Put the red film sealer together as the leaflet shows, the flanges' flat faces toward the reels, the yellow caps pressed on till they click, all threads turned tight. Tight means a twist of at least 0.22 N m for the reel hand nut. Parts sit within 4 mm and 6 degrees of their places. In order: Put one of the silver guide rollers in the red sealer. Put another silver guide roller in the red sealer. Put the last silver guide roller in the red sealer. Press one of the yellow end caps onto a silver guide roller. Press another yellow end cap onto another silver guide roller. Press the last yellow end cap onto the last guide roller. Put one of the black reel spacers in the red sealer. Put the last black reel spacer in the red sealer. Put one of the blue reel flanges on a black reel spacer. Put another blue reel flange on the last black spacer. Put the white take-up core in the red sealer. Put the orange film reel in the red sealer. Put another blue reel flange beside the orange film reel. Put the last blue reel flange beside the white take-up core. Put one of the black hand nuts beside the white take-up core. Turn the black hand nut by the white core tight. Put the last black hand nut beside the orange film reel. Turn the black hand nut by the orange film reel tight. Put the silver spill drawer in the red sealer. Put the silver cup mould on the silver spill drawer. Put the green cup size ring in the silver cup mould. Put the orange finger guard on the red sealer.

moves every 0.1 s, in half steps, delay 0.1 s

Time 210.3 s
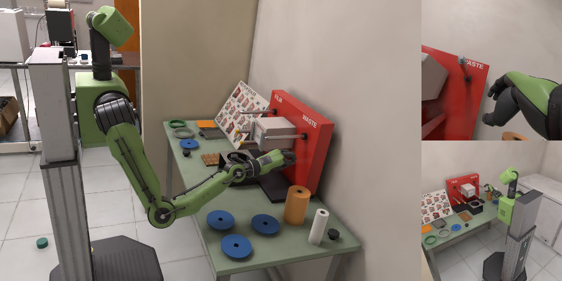C526 R579646500573555541563423490039t515520624i524573625m506574625r490540566e469669451

R451544482492510532500
R467530490495506520500
hold
hold
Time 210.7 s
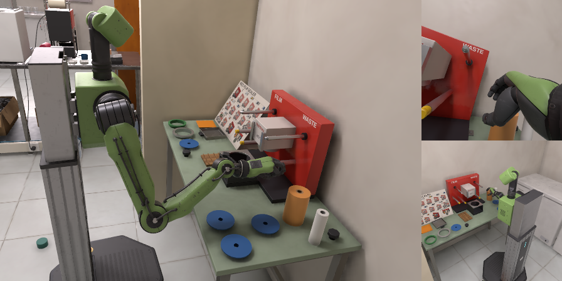C526 R571653497566567535574433489039t515520624i524573625m506574625r490540566e465670448

hold
hold
R500500500
Ri500501500
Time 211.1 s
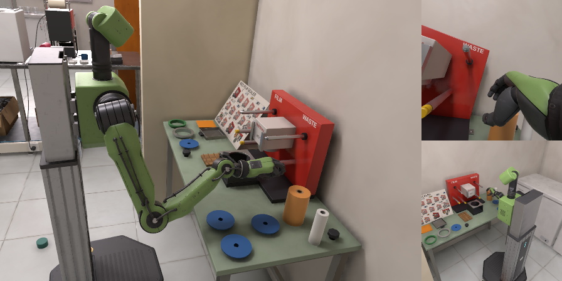C526 R571653498566567535574433489039t515520624i524573625m506574625r490540566e465670448

Rt500492501i500511500m500505501r500500502
Rt499474499i499526497m500521499r499503518
Rt499458491i498542489m499539493r497529543
Rt500457484i497539486m498544486r496566542
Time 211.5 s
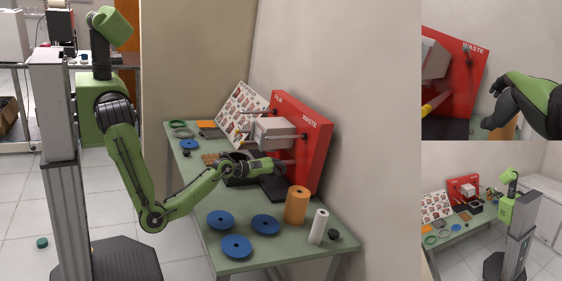C526 R571653498566567535574433489090t514494624i523601622m506597624r489545590e465670448

Rt499472485i498524488r497579518
Rt500486489i499514491r501554496
Rt501494494m499508494r502523492
Rr501512494
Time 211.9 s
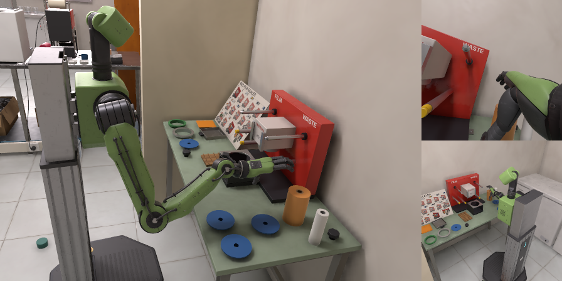C526 R571653498566567535574433489096t514464607i521629608m504627611r488623608e465670448

hold
hold
Rr500501499
hold
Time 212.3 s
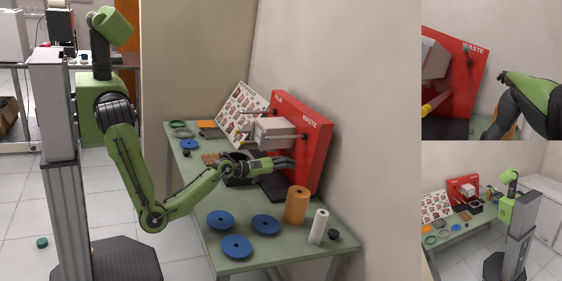C526 R571653498566567535574433489096t515464606i521630607m504631608r488631605e465670448

hold
B497500498
B486500490
B471501478
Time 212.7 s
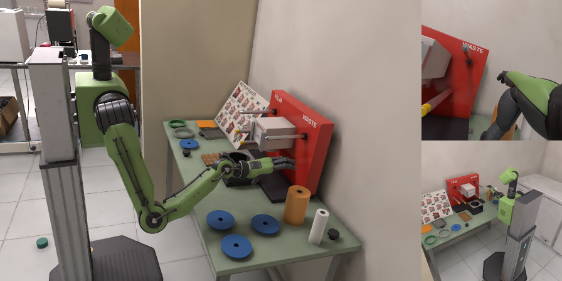C526 R570654495566567534574433489096t515464606i521630607m504631608r488631604e462670446

B460501471
R491494496 B459501472
B467500478
B483500489
